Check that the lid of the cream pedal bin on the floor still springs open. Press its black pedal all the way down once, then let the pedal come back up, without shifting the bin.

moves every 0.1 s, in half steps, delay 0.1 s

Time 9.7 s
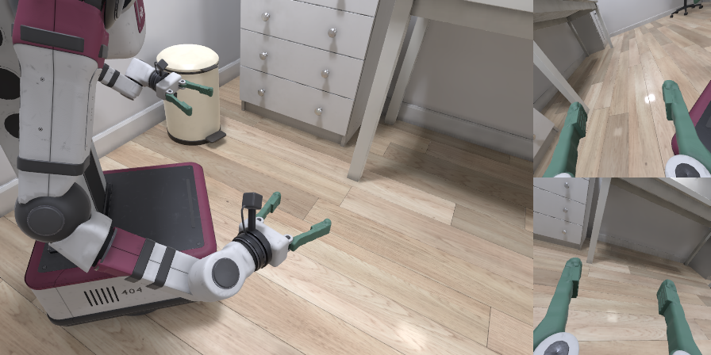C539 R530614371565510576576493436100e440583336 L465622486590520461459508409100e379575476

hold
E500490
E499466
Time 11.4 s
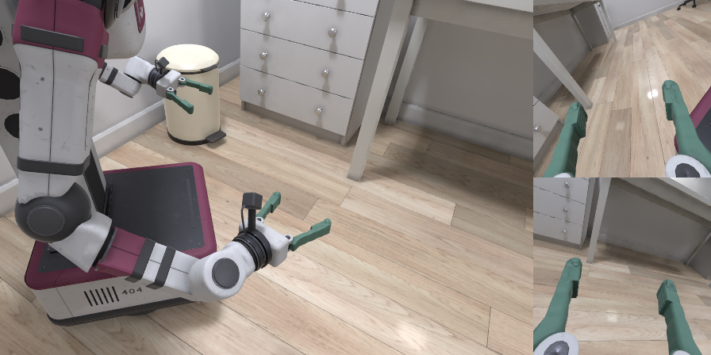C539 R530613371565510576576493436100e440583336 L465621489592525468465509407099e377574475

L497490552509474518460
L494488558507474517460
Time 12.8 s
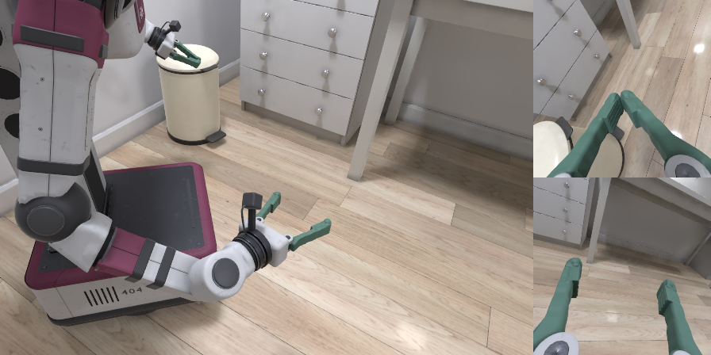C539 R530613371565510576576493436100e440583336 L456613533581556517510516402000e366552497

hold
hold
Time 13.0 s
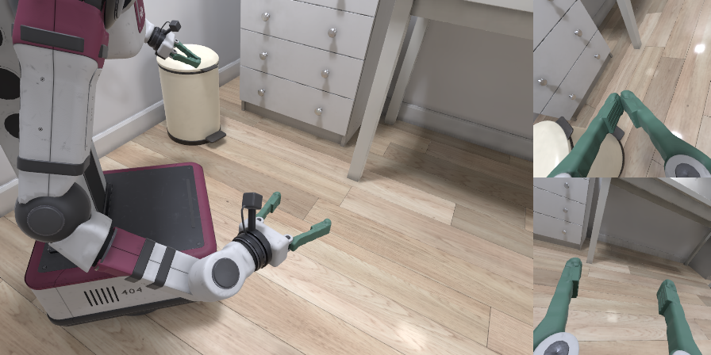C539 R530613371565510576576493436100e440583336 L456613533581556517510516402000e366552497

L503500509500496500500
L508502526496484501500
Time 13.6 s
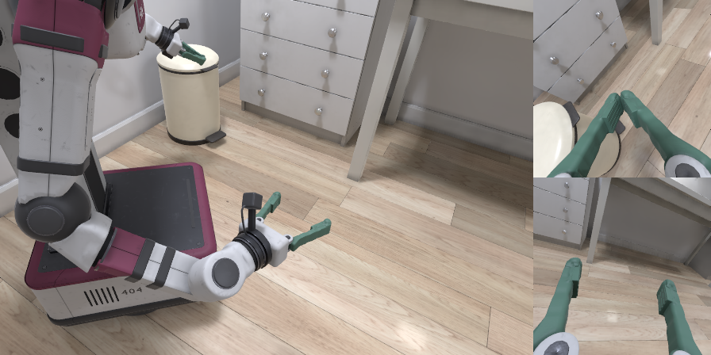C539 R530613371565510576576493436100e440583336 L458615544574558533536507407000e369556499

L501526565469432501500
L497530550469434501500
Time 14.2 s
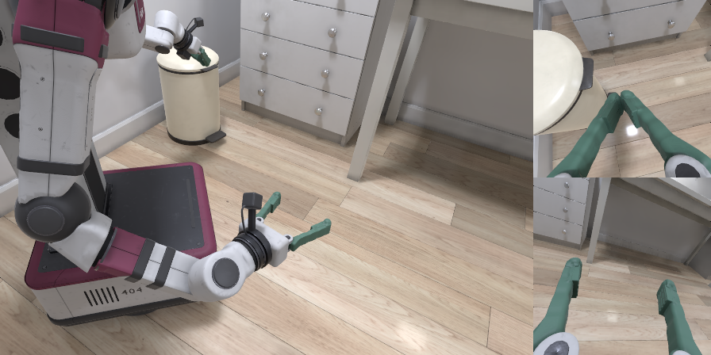C539 R530614371565510576576493436100e440583336 L458623559543573552586484451000e381568503

L500506500494490501500
hold
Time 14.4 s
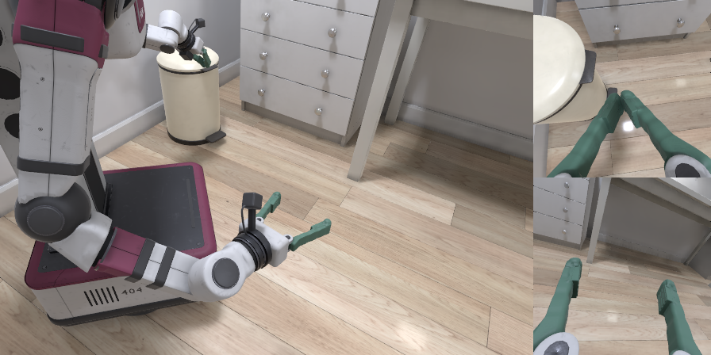C539 R530614371565510576576493436100e440583336 L458624559539575552589483458000e383569503

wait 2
R500502500 L500502502
R500510500e500510500 L500508502e500508502
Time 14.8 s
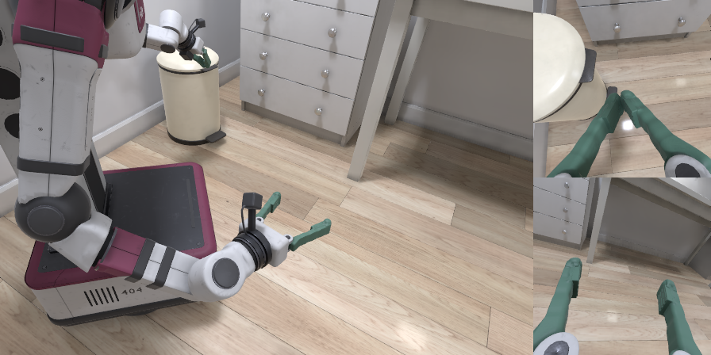C539 R530614371565510576576493436100e440583336 L458624559539576552589483458000e384569503

R500518500e500520500 L500518500e500518500
R500526500e498528498 L500526498e498526500
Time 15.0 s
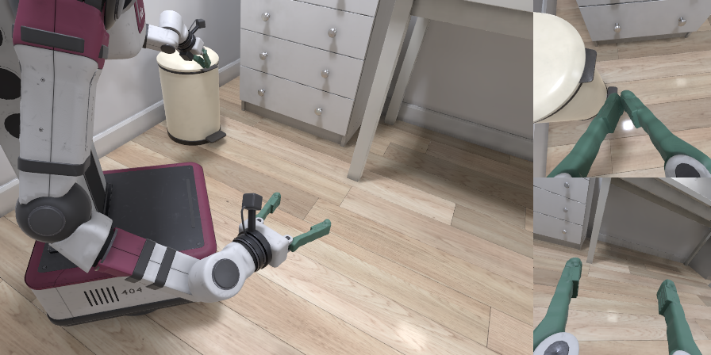C539 R530614371565510576576493436100e440584336 L458625559539576552589483458000e384570503

R500532500e498534498 L498532500e500534500
R500540500e500540500 L500540500e500540500
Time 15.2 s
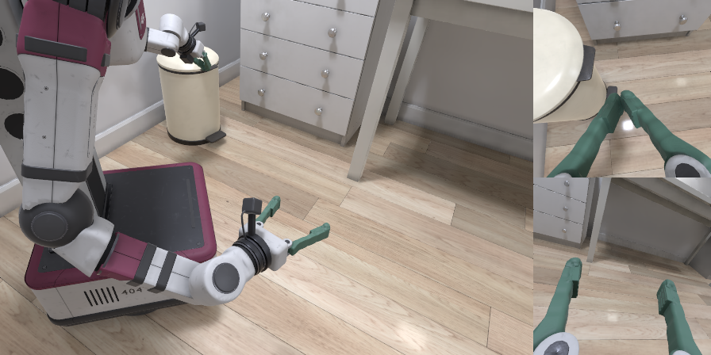C539 R530617371565510576576493436100e440587336 L458628559539576552589483458000e384573503

R500548500e502542502 L500548500e503546496
R500552500e503544505 L500552500e505548495
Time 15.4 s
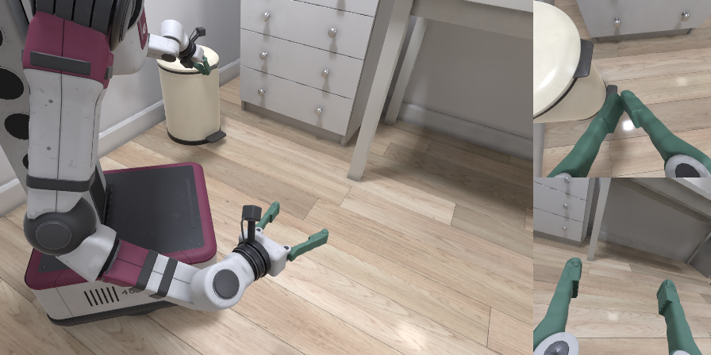C539 R530622371565510576576493436100e440591336 L458633559539576552589483458000e384578503

R500548500e504542503 L500546500e503546496
R500542500e500540500 L500542500e500542500
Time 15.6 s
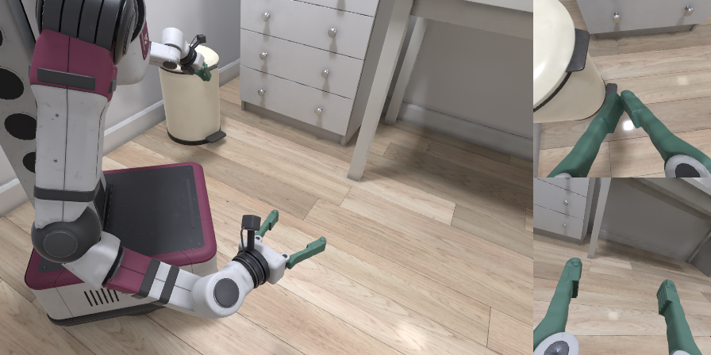C539 R530628371565510576576492436100e441596336 L458638559539576552589483458000e384583502

R500540500e500540500 L500540500e500540500
R500540500e500540500 L500540500e500540500
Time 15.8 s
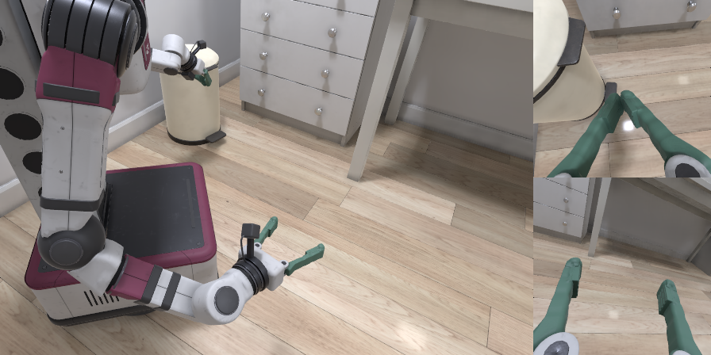C539 R530632371565510576576493436100e441601337 L458643559539576552589483458000e384588502

R500538500e500540498 L500538500e500540502
R500540500e500540500 L500540500e500540500
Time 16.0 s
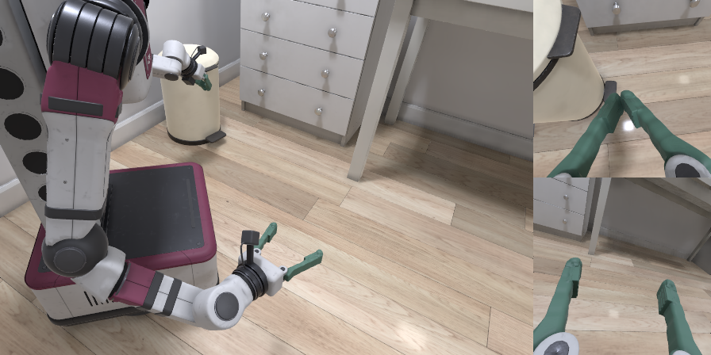C539 R530637371565510576576493436100e441605337 L458648559539576552589483458000e384592502

R500540500e500540500 L500538500e500540500
R500538500e500540498 L500538500e500540502
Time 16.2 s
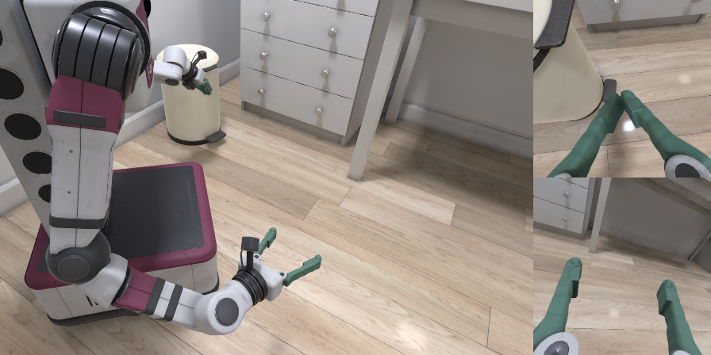C539 R530641371565510576576493436100e441610336 L458652559539576552589483458000e384596502

R500540500e500540498 L500540500e500542500
R500540500e500540500 L500540500e500540500
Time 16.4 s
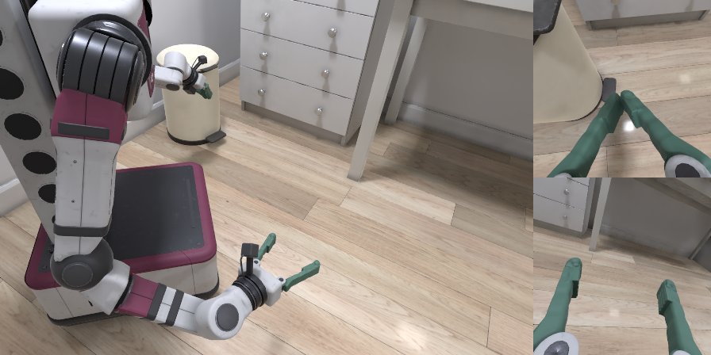C539 R530646371565510576576493436100e441614336 L458656559539576552589483458000e384601502

R500538500e500540500 L500538500e500540500
R500540500e500540500 L500540500e500542500
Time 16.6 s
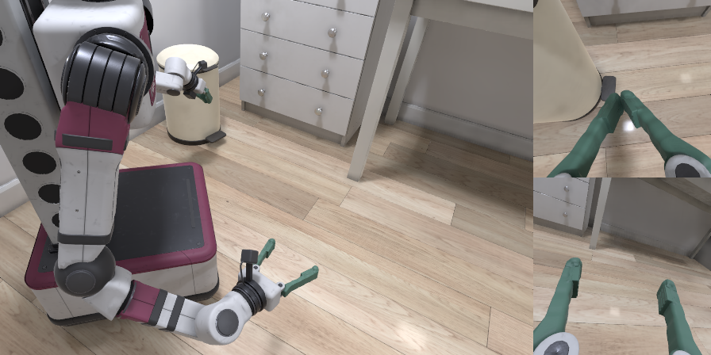C539 R530650371565510576576493436100e441618336 L458661559539576552589483458000e384605502

R500542498e500540500 L500540500e500542500
R500542500e500540500 L500542500e502542500
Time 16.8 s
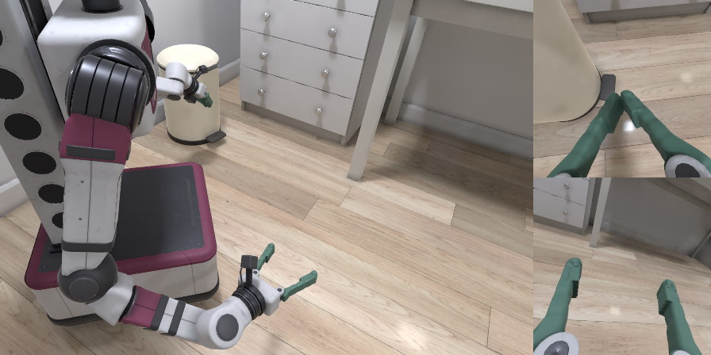C539 R530654371565510576576493436100e441623336 L458665559539576552589483458000e384610502

R500540500e500540500 L500540500e500540500
R500540500e500540500 L500540500e500540500
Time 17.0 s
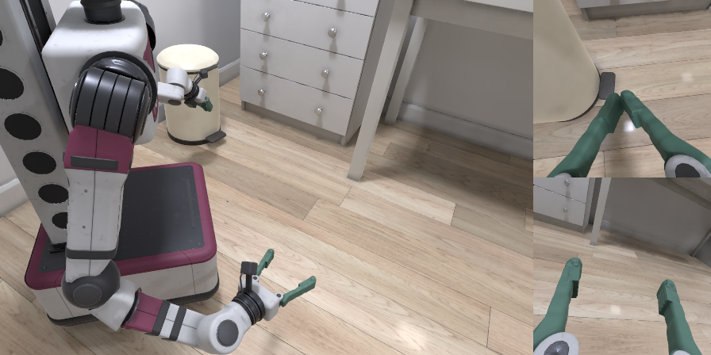C539 R530659371565510576576493436100e441627336 L458670559539576552589483458000e384614502

R500540500e500540500 L500540500e500540500
R500538500e498540498 L500538500e500540502
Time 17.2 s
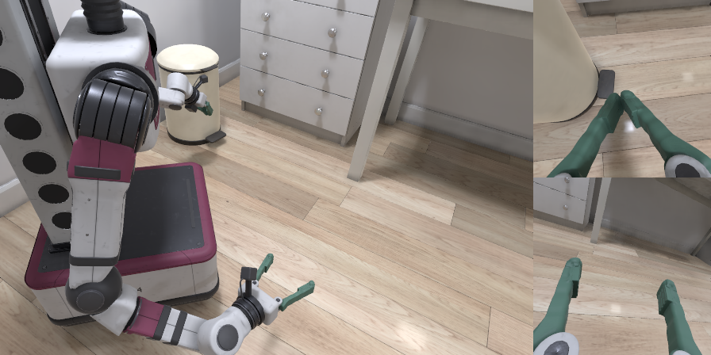C539 R530664371565510576576493436100e441632337 L458674559539576552589483458000e384619502

R500540500e498540500 L500540500e500540502
R500542500e500540500 L500542500e500542500
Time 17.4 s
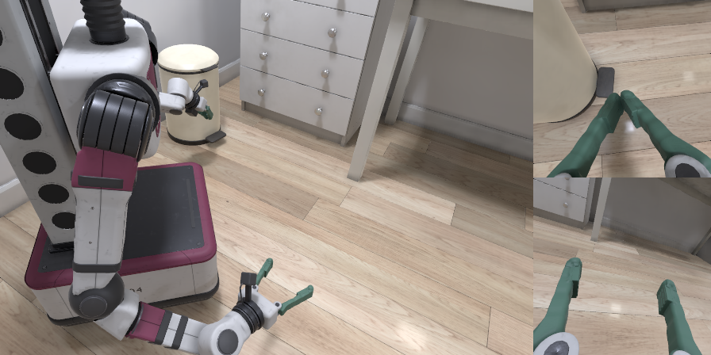C539 R530668371565510576576493436100e441636336 L458679559539576552589483458000e384623502

R500540500e500540500 L500540500e500542500
R500540500e500540500 L500540500e500542500
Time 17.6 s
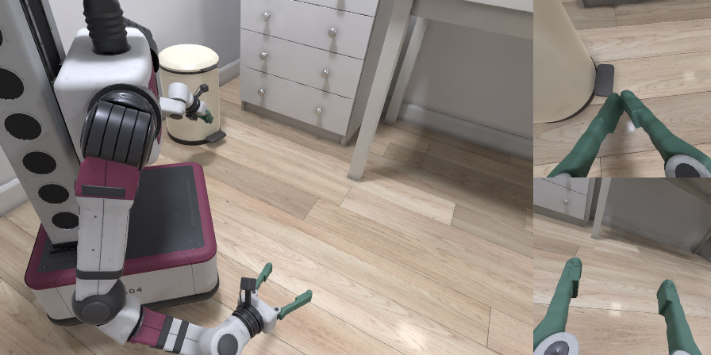C539 R530672371565510576576493436100e441641336 L458683559539576552589483458000e384628502

R500540500e500540500 L500540500e500540500
R500540500e500540500 L500540500e500540500
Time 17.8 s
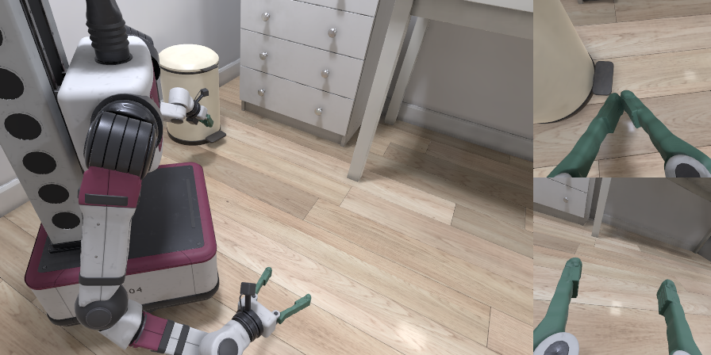C539 R530677371565510576576493436100e441645336 L458688559539576552589483458000e384632502

R500536500e498540498 L500536500e500538502
R500530500e497538495 L500530500e497534506
